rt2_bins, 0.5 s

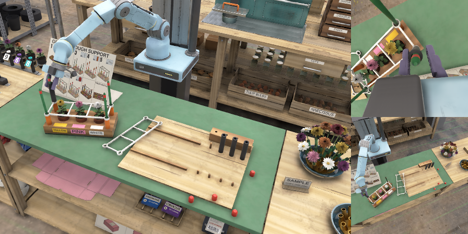R 746 -227 200, 56 -8 -82, -14 -99 0, 32. Base. Camera 1702 762 1064, -73 -27 -63, -39 92 5

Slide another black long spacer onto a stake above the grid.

0 107 144 159 128 128 130 122 128 128 128
